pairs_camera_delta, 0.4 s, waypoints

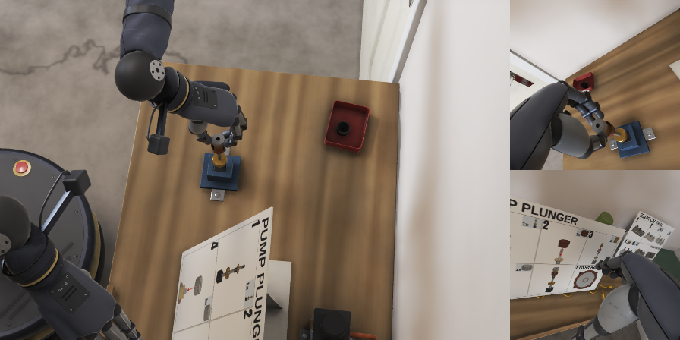R -202 192 1058, -1 40 92, 77 59 -25, 96, tips 15 -12 123, 21 106 124, 4 106 125, -13 107 122, -28 104 102. L -63 -53 1341, -1 40 92, -99 9 -5, 16, tips 15 -31 124, 24 -63 125, 7 -62 126, -10 -40 66, -21 -39 59. Base. Camera 1360, 1 -40 -92

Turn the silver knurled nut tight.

R: position x=+0 y=+0 z=+0 | L: position x=+0 y=-1 z=+2 rotation rx=+0.3 ry=+9.0 rz=+21.8 grip=-16 thumb thumb_x=+2 thumb_y=-14 thumb_z=-4 index index_x=-1 index_y=+5 index_z=-1 middle middle_x=-1 middle_y=+6 middle_z=-3 ring ring_x=+0 ring_y=+0 ring_z=-3 little little_x=+1 little_y=+0 little_z=-3 | base forward=+0 left=+0 turn_left=+0.0
